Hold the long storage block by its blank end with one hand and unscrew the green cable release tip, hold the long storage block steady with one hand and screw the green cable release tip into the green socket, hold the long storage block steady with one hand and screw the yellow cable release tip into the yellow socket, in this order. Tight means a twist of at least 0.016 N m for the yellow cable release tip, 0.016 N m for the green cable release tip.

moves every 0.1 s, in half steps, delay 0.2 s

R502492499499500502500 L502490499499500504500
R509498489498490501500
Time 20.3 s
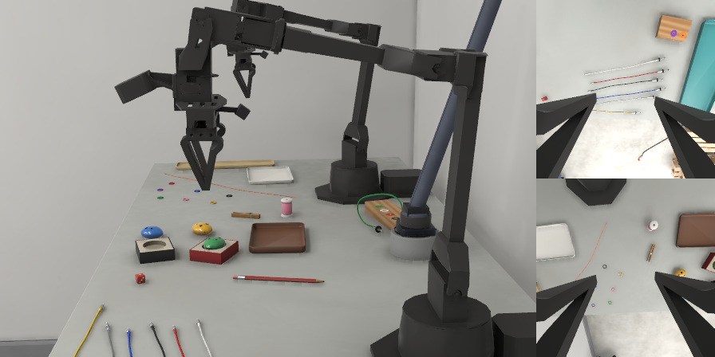C513 R489554710501600500502500400066 L480555496501600500502500400066

R522510470496476499500
R544526445493454496500
R564538420489434493500
R583546408487420491500
R597556406485414490500
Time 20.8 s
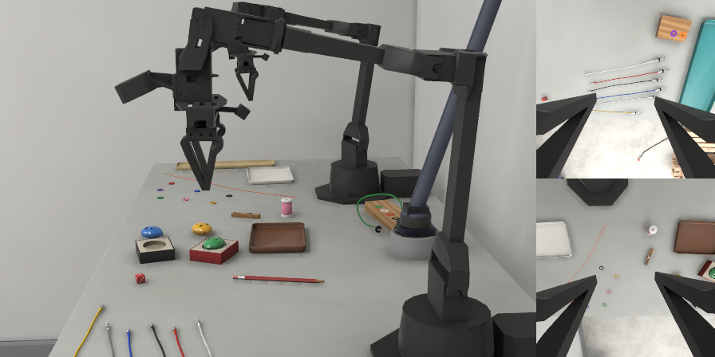C513 R492558705504600500516499401066 L480556496501600500502500400066

R608560416485412490500
R617562424484414488500
R625560436484414488500
R630562447483416486500
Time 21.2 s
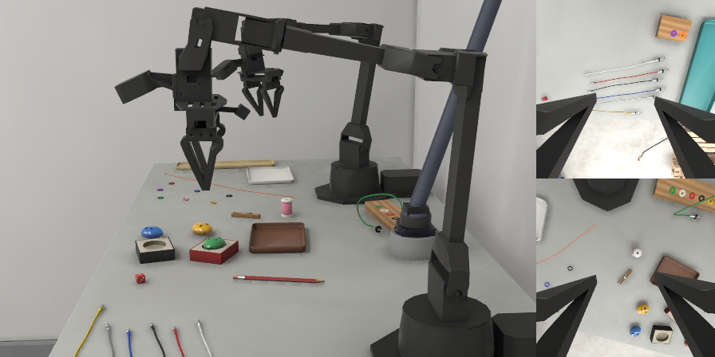C513 R505568692513599497557490419066 L480556496501600500502500400066

R634564460483416486500
R638566474483416486500
R638570488483418484500
R636572501483420484500
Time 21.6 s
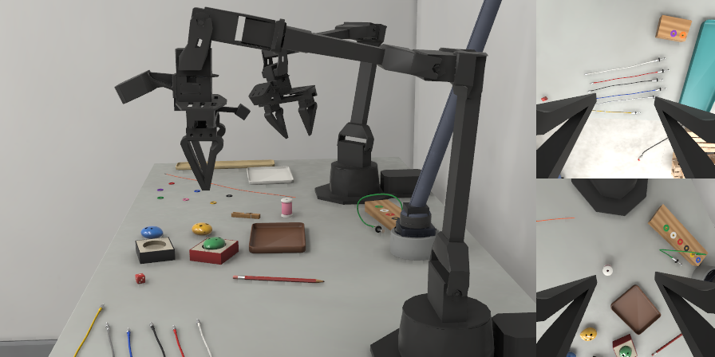C513 R525579683524597499586479453066 L480556496501600500502500400066

R634576515482422482500
R634576523482426482500
R629586526487436485500
R618600525492452488500
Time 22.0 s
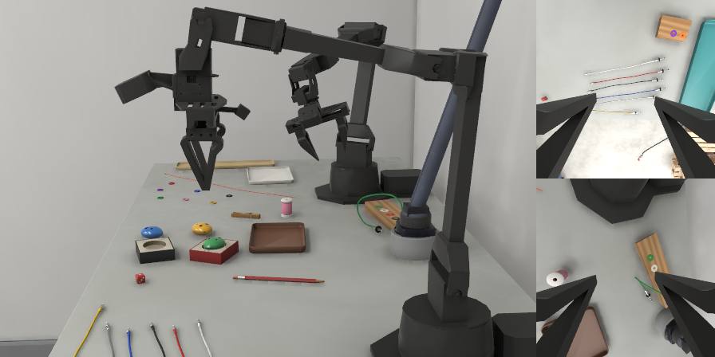C513 R545592683533594505594468495066 L480556496501600500502500400066

R596602522496470493500
R571592514499486496500
R545568510
R526542505502500499500
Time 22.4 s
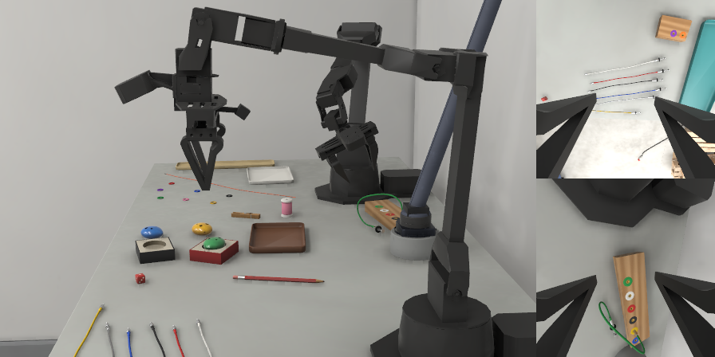C513 R562606687537592509590462520066 L480556496501600500502500400066

R513520502
hold
hold
hold
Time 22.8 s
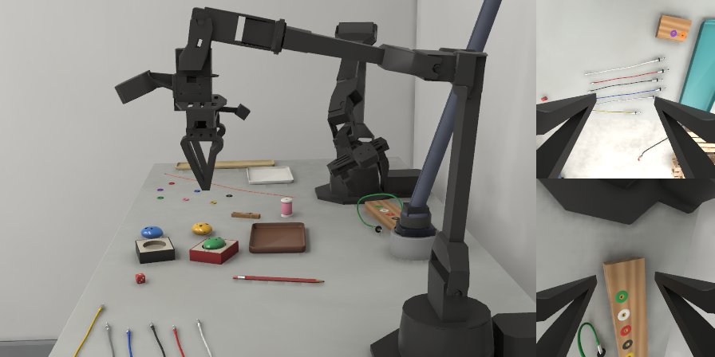C513 R566613688537592511590462520066 L480556496501600500502500400066

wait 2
R491524492492498502483
R483544484485496505500
R481552485
R485544492490500503500
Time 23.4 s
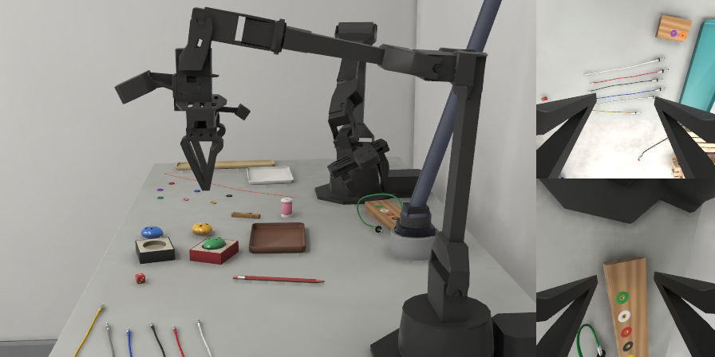C513 R565615687536593508590463523055 L480556496501600500502500400066

R491530498
R496520501
R498512501
hold
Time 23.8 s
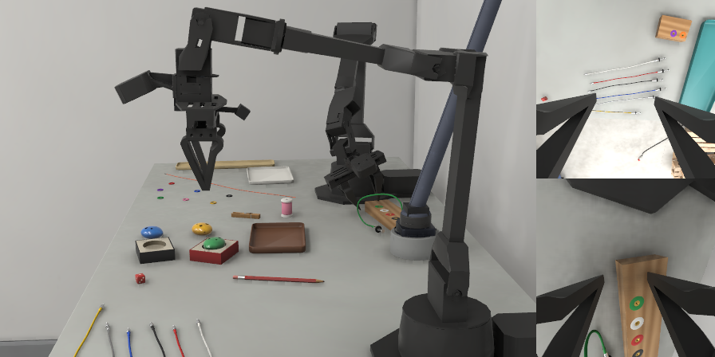C513 R563621686534594505591465525049 L480556496501600500502500400066

hold
R493502496501494502500
R485498492501488502500
R476498488501480502500
R467496487499476502500
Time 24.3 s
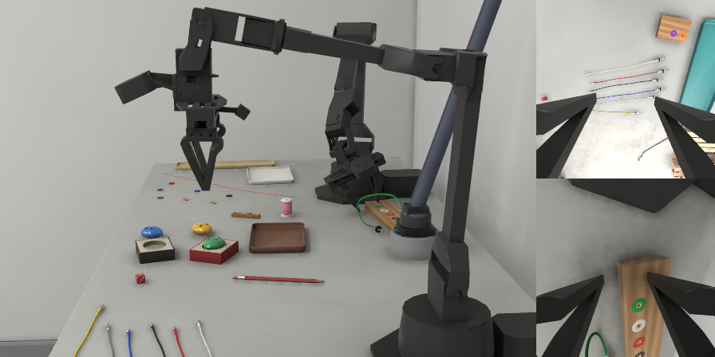C513 R563621686535594505590465526050 L480556496501600500502500400066

R462496486499474502500
R461496489501474502500
R467496489501478502500
R474494489501484502500
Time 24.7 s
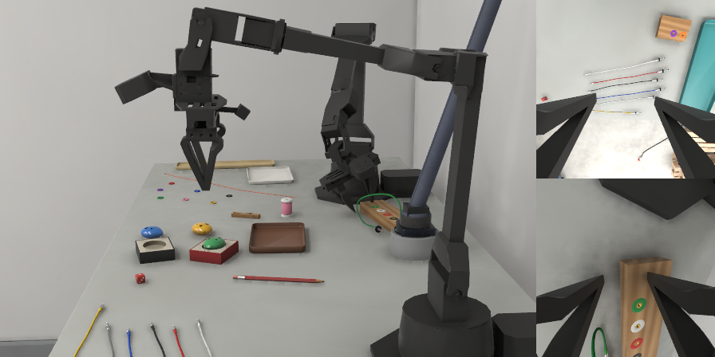C513 R559621685533594510586466538049 L480556496501600500502500400066

R483480491497492503500
R491466492492500502517
R506458498475506507500
R520454504455510511500
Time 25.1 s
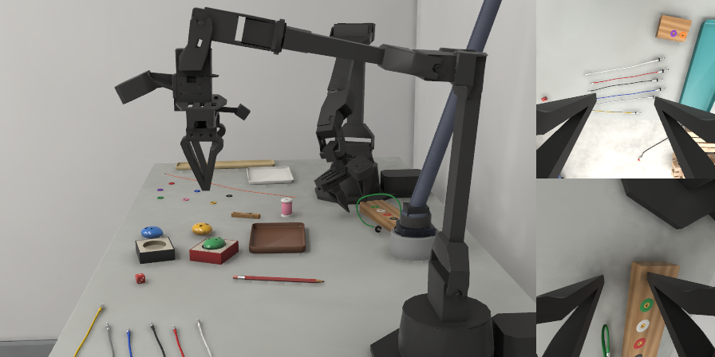C513 R556621685531594513584466543050 L480556496501600500502500400066

R531456512442514515500
R531462514440514516500
R524470510453512512500
R514482504471506507500
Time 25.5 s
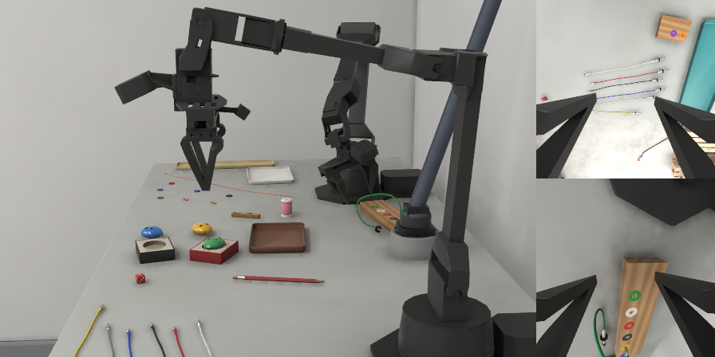C513 R559614686525596489588482544066 L480556496501600500502500400066

hold
hold
hold
hold
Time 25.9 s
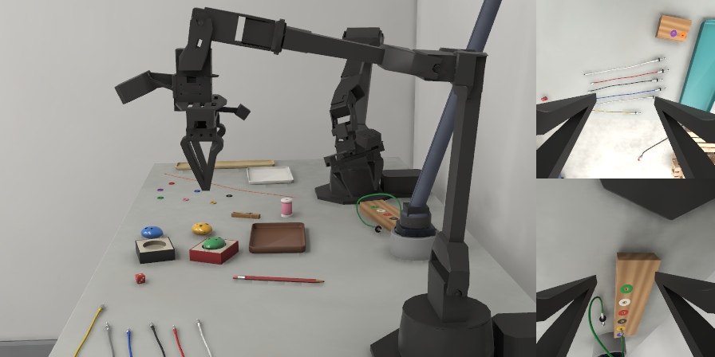C513 R561613687522595478590489543066 L480556496501600500502500400066

hold
R480504481498518501500
R463516467500532500500
R462530472502532499500
R474534483502520499500
R488532493
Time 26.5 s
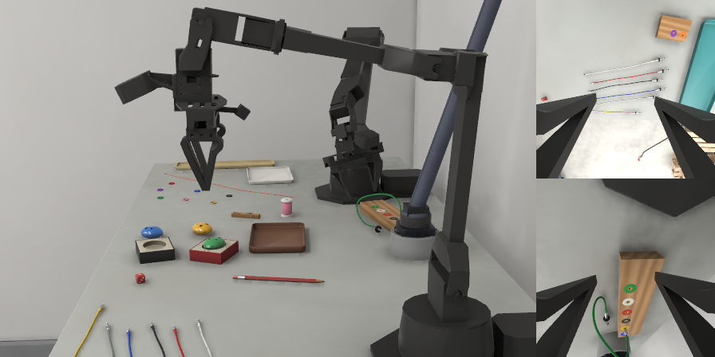C513 R558614685520595477593489535066 L480556496501600500502500400066

R496528499
R498520501
hold
hold
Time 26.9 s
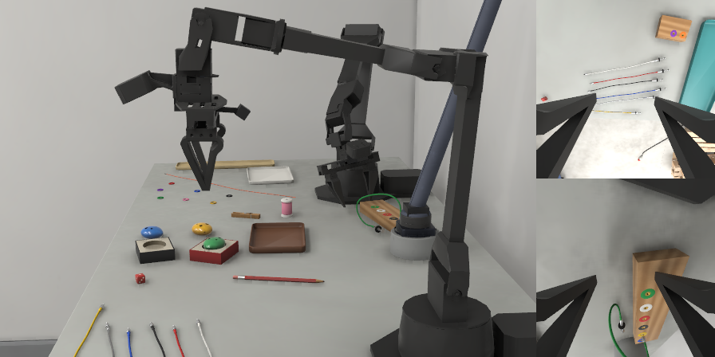C513 R556619684519595476595489530066 L480556496501600500502500400066

hold
R481508506502512499500
R464508506502522499500
R450506508502528501500
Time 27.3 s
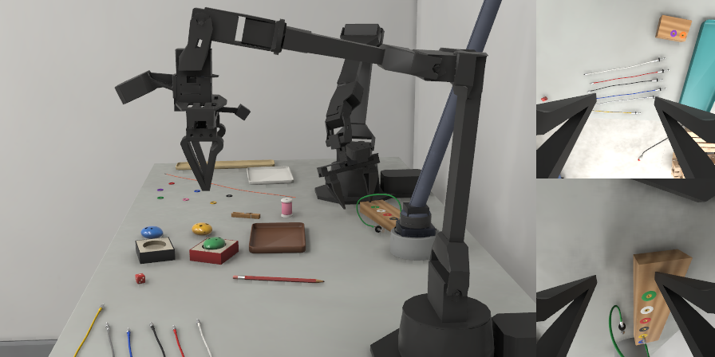C513 R556619684519595476595489529066 L480556496501600500502500400066

R450506508502526501500
R461506508502518501500
hold
hold
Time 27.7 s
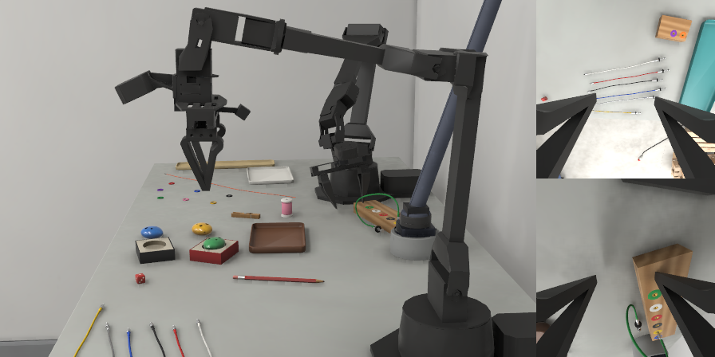C513 R550619685516595473598488515066 L480556496501600500502500400066

hold
R492506502501498504500
hold
hold
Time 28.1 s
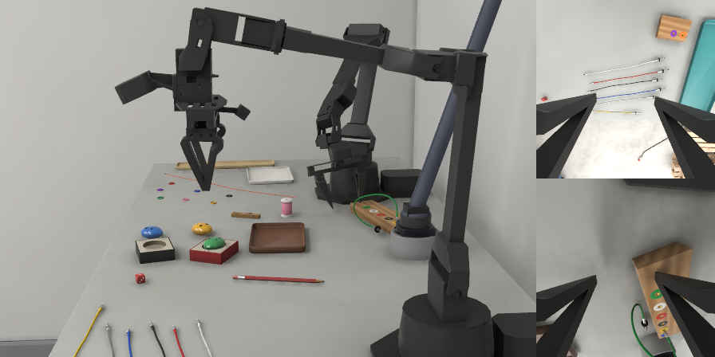C513 R549619685516595473598487513066 L480556496501600500502500400066

R489488497499498502500
R489472491497500503500
R495464491
R507460489494496502500
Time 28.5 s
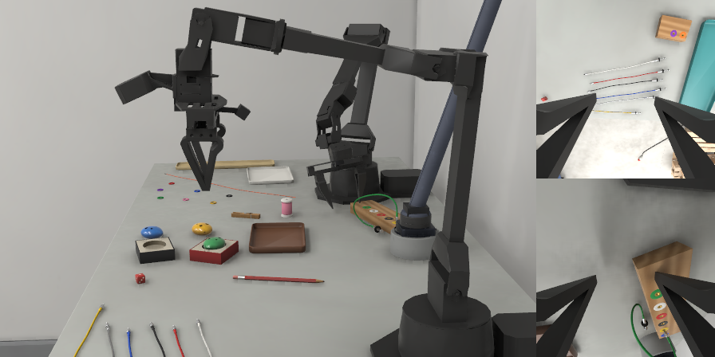C513 R548619685516595474598487513066 L480556496501600500502500400066

R527468494496482501500
R547480496499466502500
R559488501501454504500
R561492501503452503500
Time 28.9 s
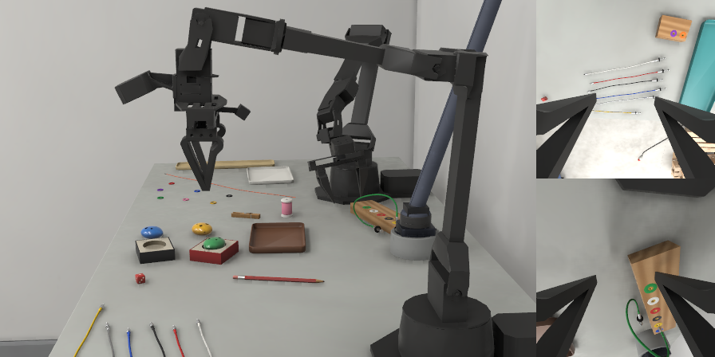C513 R552616685518595475597487519066 L480556496501600500502500400066

R546492501502462501500
R527492498
hold
hold
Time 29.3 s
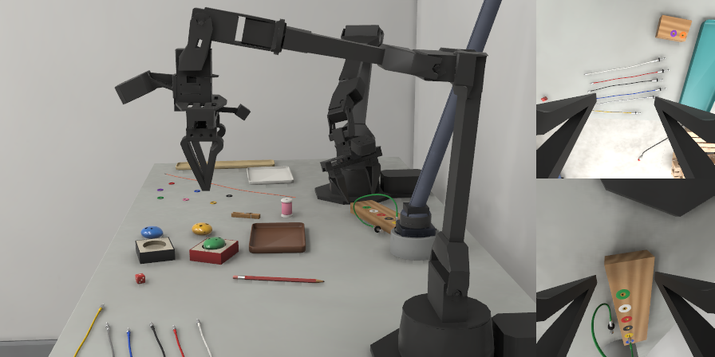C513 R559616686521596482591487538066 L480556496501600500502500400066

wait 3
R503504495498500499500
R505516496498502499500
R508522498
R511524503499504498500
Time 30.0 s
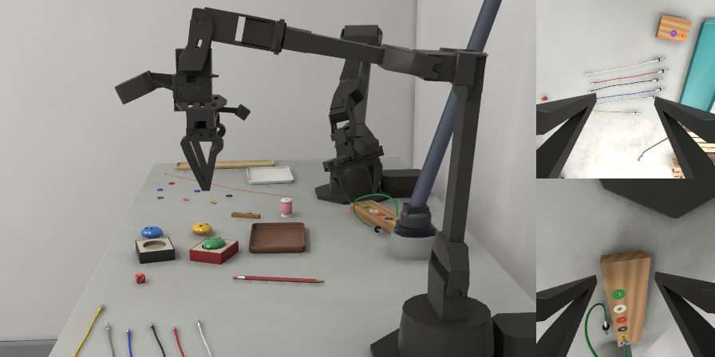C513 R560616686522596482591487540066 L480556496501600500502500400066

R509522503
R506522505
R499522502
R494520500
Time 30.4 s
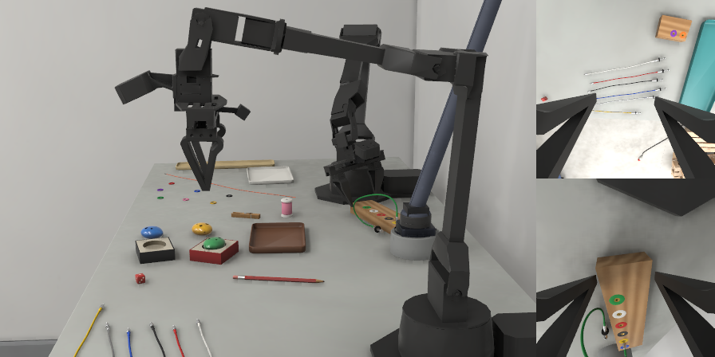C513 R561619686522596481591486538066 L480556496501600500502500400066

R491516498500502500500
hold
hold
hold
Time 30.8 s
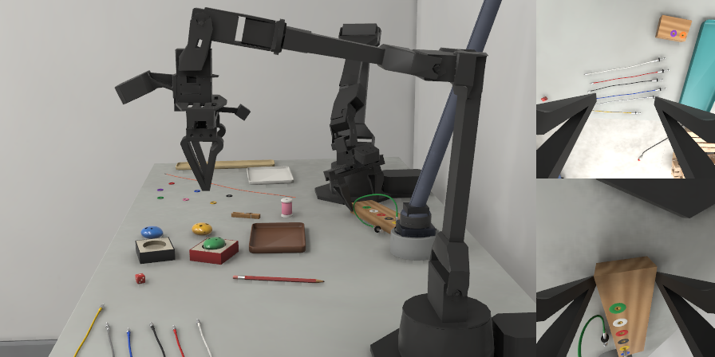C513 R560622686522596481591486538066 L480556496501600500502500400066

R498502501500502500460
R498502501500502500460
R498502501500502500490
R498502501500502500490
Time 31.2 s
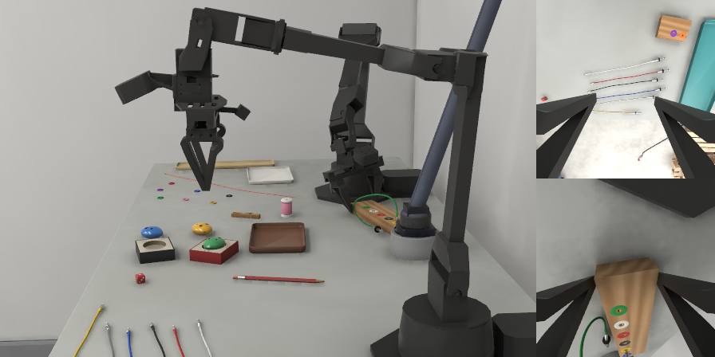C513 R560622686522596481592486538062 L480556496501600500502500400066

R498502501500502500490
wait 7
R478496496501506502500 L502486499501500502500
R457492494499512502500
R441490490498518501500 L504486499
R435488486494522500500
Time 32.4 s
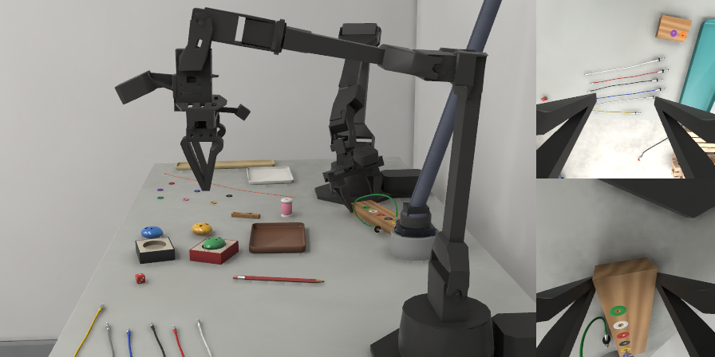C513 R559622687522596481592486537062 L480556496501600500502500400066

R434488480491524498500
R432488474487526500500
R431490470485526500500 L500490500
R430490467484526501500 L499492504501502502474
